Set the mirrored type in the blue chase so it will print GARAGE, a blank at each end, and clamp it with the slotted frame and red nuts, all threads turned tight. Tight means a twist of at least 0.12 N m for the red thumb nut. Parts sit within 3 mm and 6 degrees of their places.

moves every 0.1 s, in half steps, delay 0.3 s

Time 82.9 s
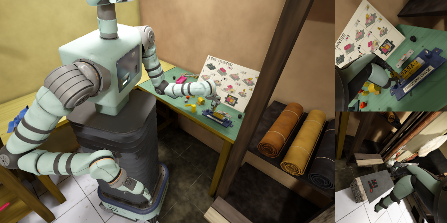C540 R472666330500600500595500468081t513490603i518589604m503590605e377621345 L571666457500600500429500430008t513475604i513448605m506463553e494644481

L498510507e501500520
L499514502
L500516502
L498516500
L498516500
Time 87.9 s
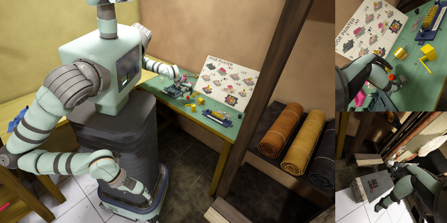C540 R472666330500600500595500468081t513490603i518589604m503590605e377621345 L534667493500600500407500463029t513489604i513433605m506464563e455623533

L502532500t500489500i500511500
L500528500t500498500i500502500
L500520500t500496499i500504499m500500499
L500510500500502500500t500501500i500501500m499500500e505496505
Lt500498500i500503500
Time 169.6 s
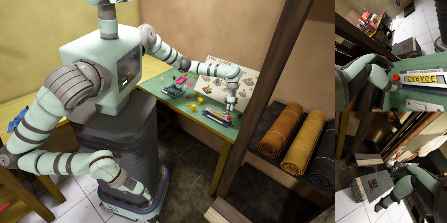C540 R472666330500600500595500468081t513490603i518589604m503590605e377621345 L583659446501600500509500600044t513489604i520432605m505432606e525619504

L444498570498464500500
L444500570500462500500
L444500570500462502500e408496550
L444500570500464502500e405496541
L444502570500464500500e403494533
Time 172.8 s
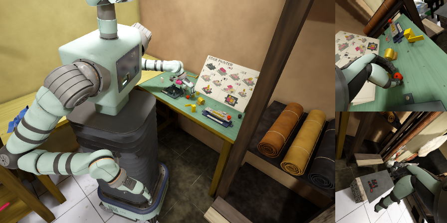C540 R472666330500600500595500468081t513490603i518589604m503590605e377621345 L538674503500600500410500543021t513477604i520444605m505444606e446625527

Lt503475490i498512496m500511495
Lt504466483i498515494m499515492
Lt504469484i498515494
Lt503470485i497517494m499516493
Lt503472486i497516494m500515493
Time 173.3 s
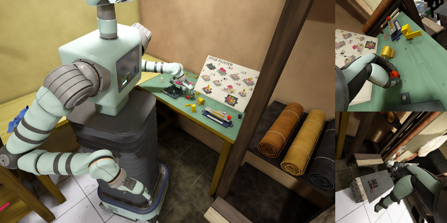C540 R472666330500600500595500468081t513490603i518589604m503590605e377621345 L538677504500600500410500543015t513474603i520447605m505447604e446626526

L502496500t502474488i497515494m500514494
L502482500t502477490i498514495m501512495
L501462498t501480492i498511496m501510495
L507438488500492500500t501483494i499510497m501509496e506496507
L516426475500484500500t501485495m500508497e516506500
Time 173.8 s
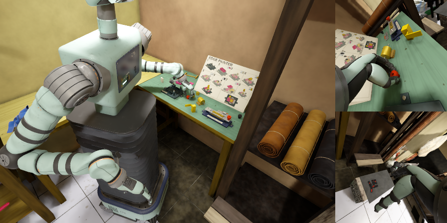C540 R472666330500600500595500468081t513490603i518589604m503590605e377621345 L538677504500600500410500543013t514472603i520447605m504447605e446626526

L529434453500478500500t501486495i499508498e540524488
L543448435500474500500i499507498m499507497e562542470
L553468423500470500500t501486495
L555484418500470500500
L554496414500470500500t501485495i498508497m500508497
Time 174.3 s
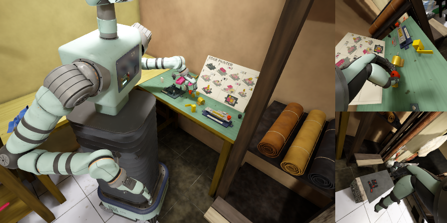C540 R472666330500600500595500468081t513490603i518589604m503590605e377621345 L542662498500600500406500533014t513474604i520447605m506447605e451627527

L555502416500470500500t501483494i498509497m500509497
L550508421500472500500t501482494
L542516431500472500500m500509496
L528524456500476498500
L514524476500482498500t502483494
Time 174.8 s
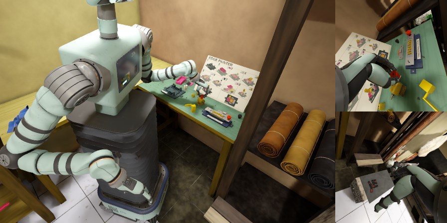C540 R472666330500600500595500468081t513490603i518589604m503590605e377621345 L557658476500600500400500504014t513474604i520447605m505447605e473642507

L504514491
L500504500500498500500t501484494i498508497m500508496
L499498502m500508497
hold
L498498500500500498500t502482494
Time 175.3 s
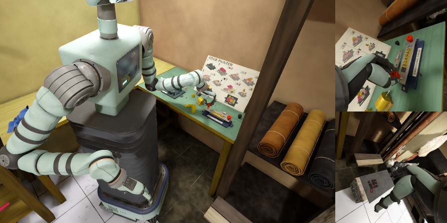C540 R472666330500600500595500468081t513490603i518589604m503590605e377621345 L564664464500600500401500485014t513474604i520447605m505447605e479645493

L499502502501500496500t502482493i499509497m499509496
L499506502503500495500
L497506503
L499506502501500498500
L500506502t502482493m500510496
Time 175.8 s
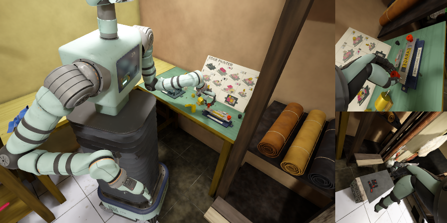C540 R472666330500600500595500468081t513490603i518589604m503590605e377621345 L564665465502600501401502485014t513473604i520447605m505447605e478645494

L500506500
L500508500
L500506502500506500500
L500500502500532500500
L500500502500564502500
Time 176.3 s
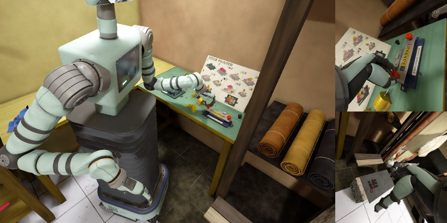C540 R472666330500600500595500468081t513490603i518589604m503590605e377621345 L564667465503600502401503485014t513473603i520447605m505447605e477645495

L500500502502590501500
L500500502503604503500
L500500502501608504500
L500500500501608504500e573420574
L500500500503608503500e573436537
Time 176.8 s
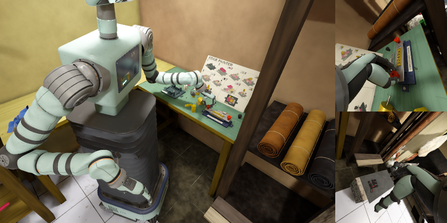C540 R472666330500600500595500468081t513490603i518589604m503590605e377621345 L564668465503600502404503529014t513474603i520447605m505447605e481639512

L500498500503608503500
L500498500501608504500t502480493i498509497e577466487
L500498500501610504500
L500498500500610502500
L500498500502610501500
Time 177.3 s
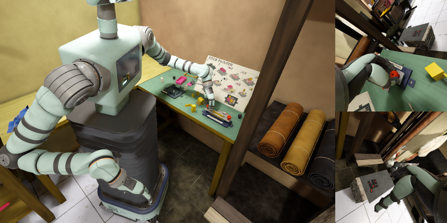C540 R472666330500600500595500468081t513490603i518589604m503590605e377621345 L564668465503600503485498599014t513474603i520447604m505447605e505618528

L498498500505610503500
L498498500505608503500
L498498500503610503500
L498498500502610501500
L498498500504608501500t502481493i499508498m500508497
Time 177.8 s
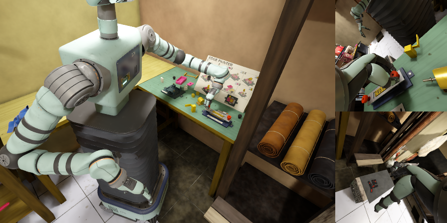C540 R472666330500600500595500468081t513490603i518589604m503590605e377621345 L564668465503600502571497571014t513474604i520447604m505447605e522613518

L498498499504608501500e535476458
L498498500504608501500e536462470
L499498502504606501500t501482494e530460480
L499498502502606501500e520470489
L499498502502606501500t501484494i499507498m500507497e510480499
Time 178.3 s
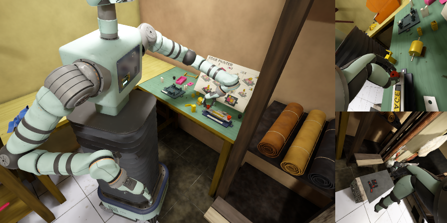C540 R472666330500600500595500468081t513490603i518589604m503590605e377621345 L564668464503600502593498464014t513474604i520447605m505448605e537605502

L499498502502606501500t501484495i499506498e502490510
L499498502503604503500t501485495m500506497
L499500502502594501500
L499498502502578500500m500506498
L499498502502544500500t501484495
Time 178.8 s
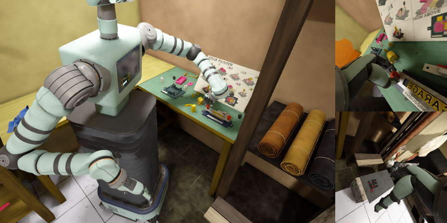C540 R472666330500600500595500468081t513490603i518589604m503590605e377621345 L564668464503600502526501404014t513474604i520448605m505448605e539600502

Lt502483494m500507497
hold
hold
L500496502497498503500t501487496i499505498m500505498
L501496504495498505500t500496499i500502500m500502500
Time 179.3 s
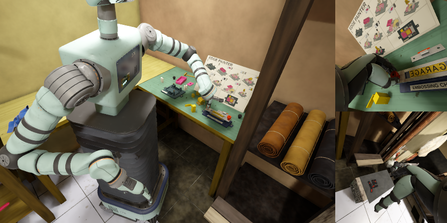C540 R472666330500600500595500468081t513490603i518589604m503590605e377621345 L564668464503600502469503405015t513475604i520448605m505448605e534604508

L501494504t500501500i500499500m500499500
L499494502499490502500t500501500
L498496500498454500500t500501500i500498500m500498500
L500496500500416500500t500501500i500497500m500497500
L500496500500398500500t500505500i500494500m500494500
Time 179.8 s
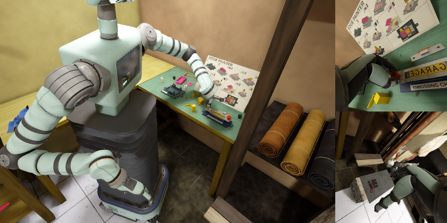C540 R472666330500600500595500468081t513490603i518589604m503590605e377621345 L564668465501600500469501405017t513476604i520447605m505447605e534604509

L498496500500392500500t501506500i500494500m500494500
L498496500500392500500t500504500
L499496502500392500500
L499496502498392500500m500499500
L498496500498392500500
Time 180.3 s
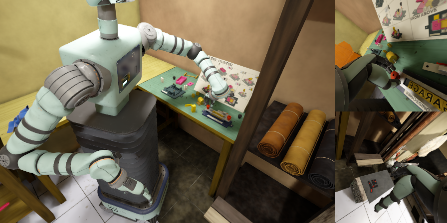C540 R472666330500600500595500468081t513490603i518589604m503590605e377621345 L564668465500600500542500409027t513481604i520441605m506441605e541597501

L498498500500394500500
L500498500500394500500
L498498500498394500500
L499498502498394499500
L497498503500394498500
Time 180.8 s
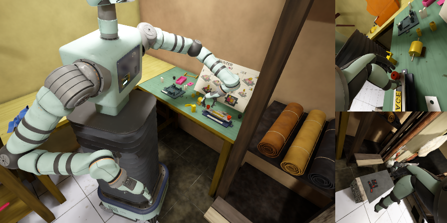C540 R472666330500600500595500468081t513490603i518589604m503590605e377621345 L564667465500600501600500491031t513483604i520439605m506439605e540595505

L497496503500394498500
L498496500500394498500
L498498500498394499500
L496498501500392498500
L496498501501394498500
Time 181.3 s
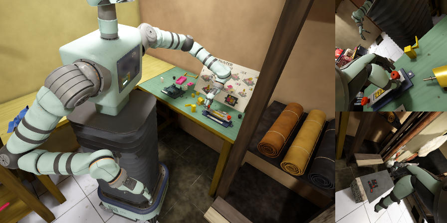C540 R472666330500600500595500468081t513490603i518589604m503590605e377621345 L564667465500600501558499581031t513483604i520439605m506439605e530593523

L496496499499412496500
L493496496495430497500e484486517
L492496494496436501500e464534520
L495496497500426500500e447572518
L498498500501412498500
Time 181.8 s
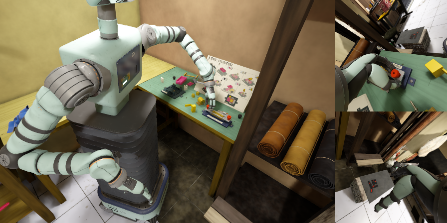C540 R472666330500600500595500468081t513490603i518589604m503590605e377621345 L564668465500600501459499591031t513483604i520439605m506439605e520584536

L502494501499428496500
L502494501499466496500
hold
hold
hold
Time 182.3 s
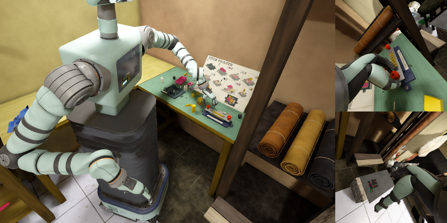C540 R472666330500600500595500468081t513490603i518589604m503590605e377621345 L564667465499600499413500550031t513483604i520439605m506439605e510599538

hold
hold
L496496499
hold
L498498500
hold
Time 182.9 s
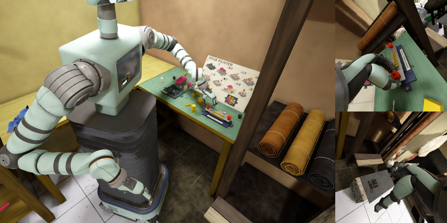C540 R472666330500600500595500468081t513490603i518589604m503590605e377621345 L564667465500600500412500547031t513483604i520439605m506439605e509600538

hold
L498500500t500497500i500502500m500503500
L500502500t500495500i500504500m500505500
hold
L498498499500506500500t500496500i500504500m500505500
L498500499500544502500t500496500i500504500m500505500
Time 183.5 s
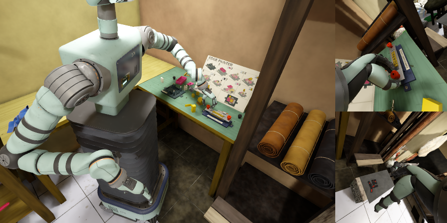C540 R472666330500600500595500468081t513490603i518589604m503590605e377621345 L564668465500600500412500547027t513481604i520441605m506441605e509601538

L498500499500582502500t500496500i500504500
L498496500500584500500t500501500i500499500m500501500
L500494502500570500500t501491497i499503499m500505498
L501496504500566500500t502478492i498510497m499511495
L500496502500578500500t504468485i497516494m499516492e513520484
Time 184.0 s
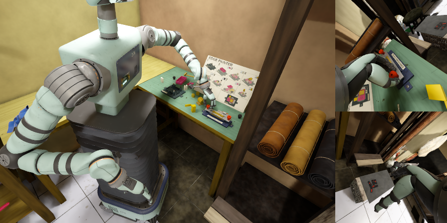C540 R472666330500600500595500468081t513490603i518589604m503590605e377621345 L563669464499600501438499578018t513476604i520446605m505445605e514592538

L498496500500596500500t502471486
L498494499498608500500i498517494m500515493
L498494499499610502500t501474488
L495494497500608502500t501475489i498515495m499514494
L494494500500608500500t501479491i497511496m498512495
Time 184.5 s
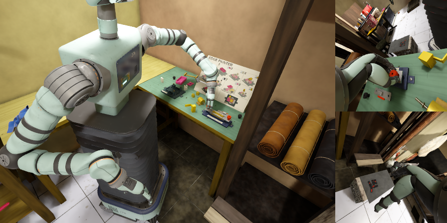C540 R472666330500600500595500468081t513490603i518589604m503590605e377621345 L564668465500600501521499598013t514472604i520446605m505447604e524592530

L496496499500608500500t501483494i497508498m499509497
L496496499502608500500t500488496i499505498m500506498e544502429
L496494499502608500500t500490497i499504498m500505498
L496496501502608500500t500492498i500503499m500503499
L496496501501608498500
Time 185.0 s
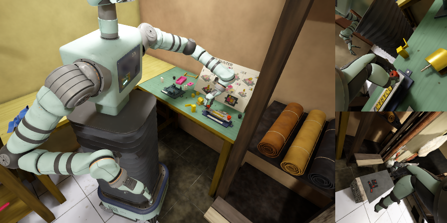C540 R472666330500600500595500468081t513490603i518589604m503590605e377621345 L564668465500600499591501541014t513474604i520447605m505447605e534597515

L496496501501608498500t500487496i499505499m500505498e516494465
L496496501502608500500t500485495i499506498m500506497
L496496501502608500500
L496496501501608498500t500484495i499507498m500507497
L496496501500608498500
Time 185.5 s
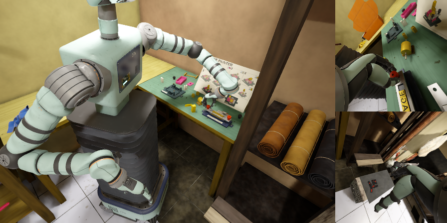C540 R472666330500600500595500468081t513490603i518589604m503590605e377621345 L564668465500600499581500442015t513475604i520448605m505448605e541596502

L497496503500606498500t500483495
L497496503500602498500
L496496501500572498500t500485495m500507498
L497496503500530498500t500486496i499506498m500506498
Lt500488496i499505498m500506498
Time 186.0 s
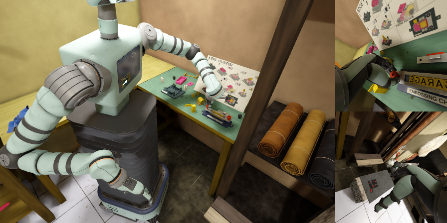C540 R472666330500600500595500468081t513490603i518589604m503590605e377621345 L564668465499600500492500400015t513475604i520448605m505448605e538600504

Lt499490497i499504499m500504498
Lt499492498i499503499
Lt500496499i500502499m500502499
L498494500t500499500i500501500m500500501
L498492500t500501500i500499500m500499500
L498492500500498498500t500501500i500498500m500498500
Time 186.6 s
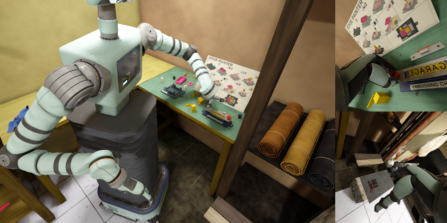C540 R472666330500600500595500468081t513490603i518589604m503590605e377621345 L564668465500600500470500405016t513476605i520447605m505448605e534603509

L498494500500468500500t500502500i500498500m500498500
L498496500500426500500t500503500i500496500m500496500
L498496500500402500500t500506499i500494500m500493499
L498496500500394500500m500494499
L500496500500392500500t500503500
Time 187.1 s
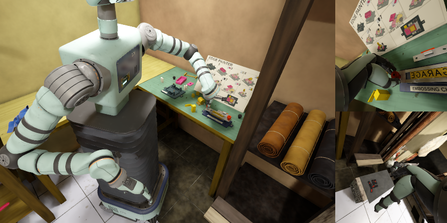C540 R472666330500600500595500468081t513490603i518589604m503590605e377621345 L564668465500600500497500400022t513479605i521445605m505445606e538600505

L498496500500392500500i499498500
L499496502500394500500e498498507
L499496502500394500500
L498498500500394500500
L498498500498394499500
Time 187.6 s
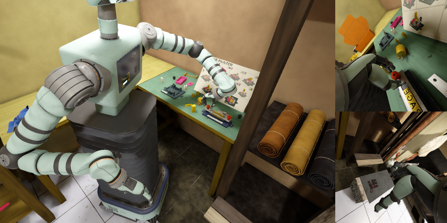C540 R472666330500600500595500468081t513490603i518589604m503590605e377621345 L564667465500600501584500446032t513483605i520439605m505439605e541595501

L499498502498394499500
L499496502500394500500
L498498500500394500500
L498498500498392499500e455486573
L497498503500394498500
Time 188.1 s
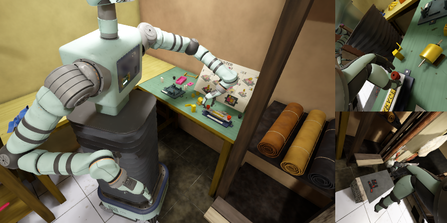C540 R472666330500600500595500468081t513490603i518589604m503590605e377621345 L564667465500600501589500545032t513483605i520439605m505439605e535595514

L496498501500394498500
L498496500500394498500
L497498503501394498500
L496498501499406496500
L493496496497426497500
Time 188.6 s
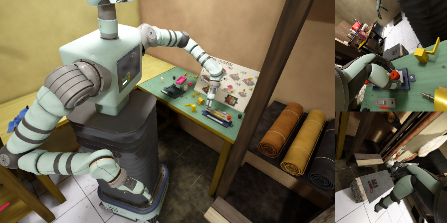C540 R472666330500600500595500468081t513490603i518589604m503590605e377621345 L564668465499600501516499599032t513483605i520439605m505439605e525591529

L492496492496438499500e473518517
L495496495498432500500e452560521
L498498500500414500500
L501494504501416498500
L500494502501452496500
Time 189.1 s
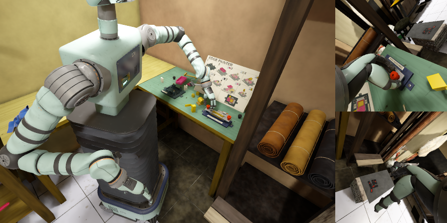C540 R472666330500600500595500468081t513490603i518589604m503590605e377621345 L563668464499600500442499581032t513483605i520439605m505439605e519585536

L500496500
hold
L500498500500500500500
Lt500494500i500504500m500504500
L498500499
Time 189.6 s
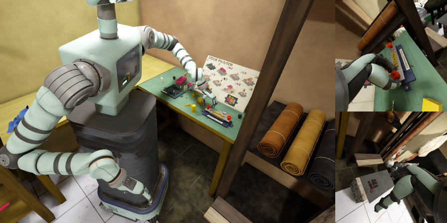C540 R472666330500600500595500468081t513490603i518589604m503590605e377621345 L564667465500600500412500547032t513483605i520439605m505439605e510599538

L498502499t500494500i500504500m500504500
Lt500495500i500504500m500504500
L498500500500518500500t500496500i500504500m500504500
L498500499500558500500i500504500m500504500
L498498499500584502500t501489497i500504499m500504499
L498496500500578500500t502476490i499510496m499510495
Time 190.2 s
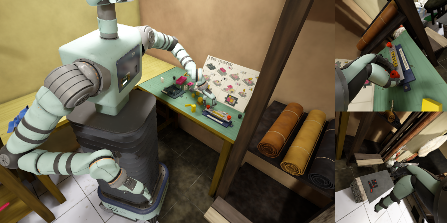C540 R472666330500600500595500468081t513490603i518589604m503590605e377621345 L563668465500600500413500549020t513476605i520444605m505444605e510599538

L501496504500566500500t503471486i498512495m499513493
L503494503500562500500t502475489i498509497m500511495e527482483
L504494501500576500500i498511496m500513495
L502494500500596500500t498477490i498513496
L500494498498608500500t497478490i499513496m500512495
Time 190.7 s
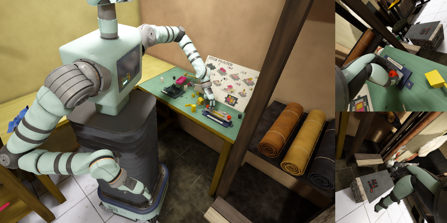C540 R472666330500600500595500468081t513490603i518589604m503590605e377621345 L563669465499600501456499590013t515472604i520447604m504446604e520584535

L499494496499610502500t497480492i499511497m500511496
L499494496499610502500t496482493i499509497m501510496
L499494496500610500500t496484494i498507498m500508497
L497494497502610500500t496486495i499505498m500507497
L497494497502608500500t496488496i499504499m500506498
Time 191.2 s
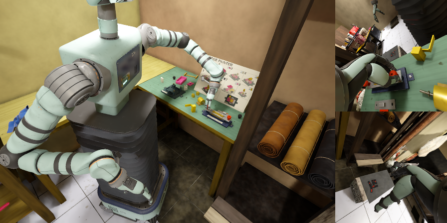C540 R472666330500600500595500468081t513490603i518589604m503590605e377621345 L564669465500600500542500591013t516472604i520447605m505446605e527593527

L497494497502610500500t497488496i499503499
L497494497502610500500t497489496m500505498
L495494497502610500500m500505498
L495494497502610500500t498488496e518492465
L495496497502610500500t498485495i500504499m500506498
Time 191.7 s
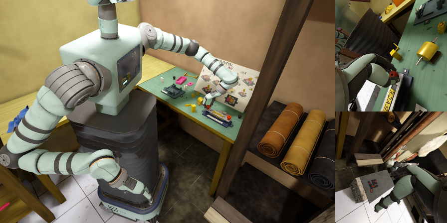C540 R473666330500600500595500468081t513490603i518589604m503590605e377621345 L564669465500600499600500509015t513474604i520447605m505446605e538596508

L496494499502610500500t499482494i499505498m500507497
L494494500501610498500i499506498
L494496500500608498500i499505498
L494494501500606500500t498482494
L494494501501602498500
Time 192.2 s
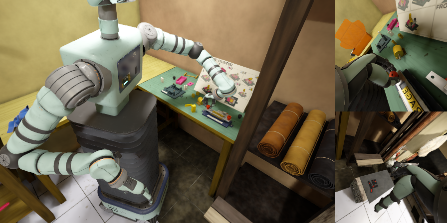C540 R473666330500600500595500468081t513490603i518589604m503590605e377621345 L564669465499600500558500419015t513474604i520448605m505446605e541596501

L496494501501568498500
L497494503501528498500
Lt497484494
hold
Lt497486496i499504499m500506498
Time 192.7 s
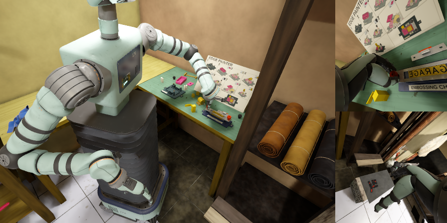C540 R472666330500600500595500468081t513490603i518589604m503590605e377621345 L564669464499600500471500404015t514474604i520447605m506446605e535603508

Lt499494498i500502499m500502499
L497492503t500501500i500499500m500499500
L497492503i500499500
L497492503500496500500t499501500i500498500m500498500
L499492502500464500500t499501500i500498500m500497500
L500494500500424498500t499504499i500495500m500495500
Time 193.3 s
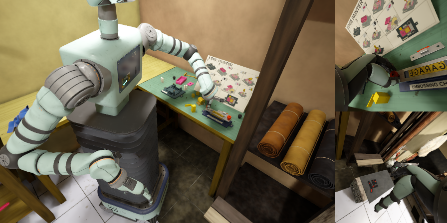C540 R472666330500600500595500468081t513490603i518589604m503590605e377621345 L564668464500600500470500405018t515476605i521446605m506445605e535602508

L500496500500402498500t498506499i500495500m500495500
L500496500500394500500
L498496500500392500500t499503500i500497500
L498496500500394500500
L499496502500394500500
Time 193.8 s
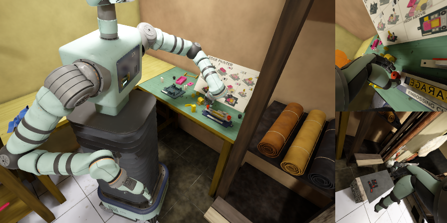C540 R472666330500600500595500468081t513490603i518589604m503590605e377621345 L564668465500600500539500408030t513482604i520441605m506439605e541596501

L499496502498394500500
L498498500498394500500
L498498500500394500500
L499498502500394500500
L499498502498394500500
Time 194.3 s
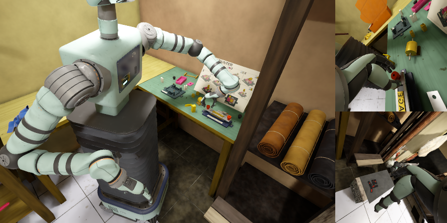C540 R472666330500600500595500468081t513490603i518589604m503590605e377621345 L564668465500600500599500487032t513483604i520439605m506439605e541594505

L496498501498394499500
L497498503500394498500
L497498503500394498500
L496498501500394498500
L496498501500394498500e460462554
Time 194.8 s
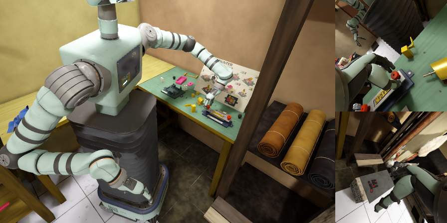C540 R472666330500600500595500468081t513490603i518589604m503590605e377621345 L564668465500600501569500572032t513483604i520439605m506439605e533593518

L498498500500394498500
L496496499500410498500
L493494496498432499500e489480513
L492496494498442499500e470522520
L493498498498436500500e452558523
